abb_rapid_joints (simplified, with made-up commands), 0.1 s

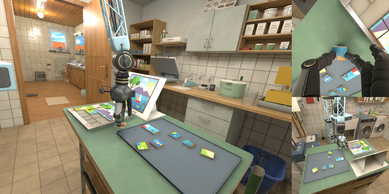R joints 29 39 -2 127 5 14 -63, 495 -254 79, 0 0 -100, 89 46 0, 24, tips 0 -25 176, 30 94 176, 0 22 178, -30 94 176. Torso joints 622. Base. Camera 30 -651 363, 84 48 -26, 51 -86 8
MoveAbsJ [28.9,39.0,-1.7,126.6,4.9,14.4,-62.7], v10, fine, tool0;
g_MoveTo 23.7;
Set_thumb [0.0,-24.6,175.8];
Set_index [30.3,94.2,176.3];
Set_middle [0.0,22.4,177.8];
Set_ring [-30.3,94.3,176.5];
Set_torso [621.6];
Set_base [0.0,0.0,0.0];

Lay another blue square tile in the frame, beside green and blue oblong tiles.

MoveAbsJ [20.3,38.7,-4.6,128.3,12.5,13.6,-55.4], v400, fine, tool0;
g_MoveTo 9.1;
Set_thumb [0.0,-18.1,173.8];
Set_index [30.3,94.0,176.4];
Set_middle [0.0,10.2,173.8];
Set_ring [-30.3,94.2,176.6];
Set_base [0.2,0.0,0.0];
